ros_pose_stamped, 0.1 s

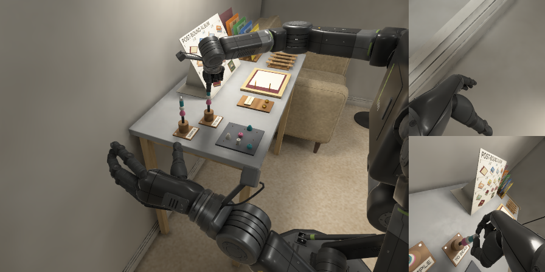R 602 -177 147, 1 1 -100, 35 -94 0, 2, tips 16 35 106, 19 58 108, 7 45 63, -10 42 56, -22 42 51. L 475 362 336, 76 -65 5, -60 -73 -32, 96, tips 15 12 123, 21 -106 124, 4 -106 125, -13 -107 122, -28 -104 102. Base. Camera 221 640 662, 34 -69 -64, -90 -43 -2
right_pose: {position: {x: 0.6022, y: -0.1772, z: 0.1466}, orientation: {x: -0.984, y: -0.175, z: -0.007, w: 0.002}}
right_gripper: {position: 0.0017}
right_thumb: {thumb_x: 0.0164, thumb_y: 0.0349, thumb_z: 0.1063}
right_index: {index_x: 0.0190, index_y: 0.0583, index_z: 0.1080}
right_middle: {middle_x: 0.0065, middle_y: 0.0449, middle_z: 0.0629}
right_ring: {ring_x: -0.0103, ring_y: 0.0419, ring_z: 0.0558}
right_little: {little_x: -0.0221, little_y: 0.0421, little_z: 0.0507}
left_pose: {position: {x: 0.4747, y: 0.3623, z: 0.3356}, orientation: {x: 0.601, y: -0.340, z: 0.710, w: 0.136}}
left_gripper: {position: 0.0960}
left_thumb: {thumb_x: 0.0150, thumb_y: 0.0119, thumb_z: 0.1231}
left_index: {index_x: 0.0211, index_y: -0.1056, index_z: 0.1242}
left_middle: {middle_x: 0.0040, middle_y: -0.1062, middle_z: 0.1253}
left_ring: {ring_x: -0.0126, ring_y: -0.1069, ring_z: 0.1215}
left_little: {little_x: -0.0282, little_y: -0.1044, little_z: 0.1022}
base: {forward: 0.0000, left: 0.0000, turn_left: 0.000}

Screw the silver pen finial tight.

right_pose: {position: {x: 0.6011, y: -0.1756, z: 0.1458}, orientation: {x: -1.000, y: 0.018, z: 0.002, w: -0.002}}
right_gripper: {position: 0.0000}
right_thumb: {thumb_x: 0.0197, thumb_y: 0.0527, thumb_z: 0.0951}
right_index: {index_x: 0.0218, index_y: 0.0411, index_z: 0.0967}
right_middle: {middle_x: 0.0066, middle_y: 0.0444, middle_z: 0.0632}
right_ring: {ring_x: -0.0106, ring_y: 0.0422, ring_z: 0.0557}
right_little: {little_x: -0.0215, little_y: 0.0417, little_z: 0.0509}
left_pose: {position: {x: 0.4750, y: 0.3627, z: 0.3356}, orientation: {x: 0.601, y: -0.341, z: 0.711, w: 0.135}}
